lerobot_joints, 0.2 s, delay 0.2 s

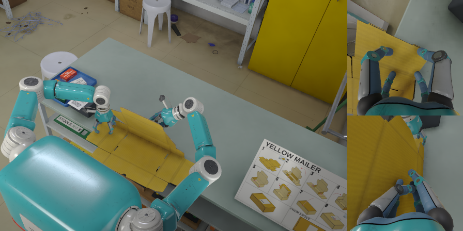R joints 80 27 -52 61 -59 84 -91, 499 12 965, -37 69 -63, 58 -36 -73, 0, tips 0 20 110, 18 0 130, 0 25 131, -15 0 130. L joints 68 59 -67 105 -97 85 133, 457 252 815, 0 -1 -100, 27 96 -1, 68, tips 0 41 123, 41 0 123, 0 -40 123, -40 0 123. Torso joints 366. Base. Camera -315 -502 2072, 61 31 -73, 53 -84 9
{"right_j1.pos": 79.7, "right_j2.pos": 26.7, "right_j3.pos": -51.9, "right_j4.pos": 61.0, "right_j5.pos": -59.4, "right_j6.pos": 84.1, "right_j7.pos": -90.5, "right_grip.pos": 0, "right_thumb_x.pos": 0.0, "right_thumb_y.pos": 20.3, "right_thumb_z.pos": 109.8, "right_index_x.pos": 18.0, "right_index_y.pos": 0.0, "right_index_z.pos": 130.4, "right_middle_x.pos": 0.0, "right_middle_y.pos": 24.7, "right_middle_z.pos": 131.0, "right_ring_x.pos": -15.5, "right_ring_y.pos": 0.0, "right_ring_z.pos": 130.4, "left_j1.pos": 68.0, "left_j2.pos": 59.1, "left_j3.pos": -66.9, "left_j4.pos": 104.6, "left_j5.pos": -97.4, "left_j6.pos": 84.9, "left_j7.pos": 133.4, "left_grip.pos": 54, "left_thumb_x.pos": 0.0, "left_thumb_y.pos": 41.1, "left_thumb_z.pos": 123.4, "left_index_x.pos": 40.7, "left_index_y.pos": 0.0, "left_index_z.pos": 123.2, "left_middle_x.pos": 0.0, "left_middle_y.pos": -40.1, "left_middle_z.pos": 123.4, "left_ring_x.pos": -40.3, "left_ring_y.pos": 0.0, "left_ring_z.pos": 123.1, "t1.pos": 365.8, "forward.pos": 0.0, "left.pos": 0.0, "turn_left.pos": 0.0}

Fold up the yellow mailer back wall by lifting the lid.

{"right_j1.pos": 77.9, "right_j2.pos": 21.9, "right_j3.pos": -58.1, "right_j4.pos": 64.9, "right_j5.pos": -68.4, "right_j6.pos": 70.5, "right_j7.pos": -80.0, "right_grip.pos": 0, "right_thumb_x.pos": 0.0, "right_thumb_y.pos": 22.2, "right_thumb_z.pos": 108.7, "right_index_x.pos": 18.0, "right_index_y.pos": 0.0, "right_index_z.pos": 130.4, "right_middle_x.pos": 0.0, "right_middle_y.pos": 20.3, "right_middle_z.pos": 130.3, "right_ring_x.pos": -20.0, "right_ring_y.pos": 0.0, "right_ring_z.pos": 131.4, "left_j1.pos": 66.7, "left_j2.pos": 58.4, "left_j3.pos": -68.1, "left_j4.pos": 104.5, "left_j5.pos": -99.6, "left_j6.pos": 83.3, "left_j7.pos": 134.1, "left_grip.pos": 56, "left_thumb_x.pos": 0.0, "left_thumb_y.pos": 40.7, "left_thumb_z.pos": 123.4, "left_index_x.pos": 41.0, "left_index_y.pos": 0.0, "left_index_z.pos": 124.8, "left_middle_x.pos": 0.0, "left_middle_y.pos": -44.1, "left_middle_z.pos": 124.3, "left_ring_x.pos": -43.3, "left_ring_y.pos": 0.0, "left_ring_z.pos": 124.1, "t1.pos": 364.8, "forward.pos": -0.2, "left.pos": 0.0, "turn_left.pos": 0.0}
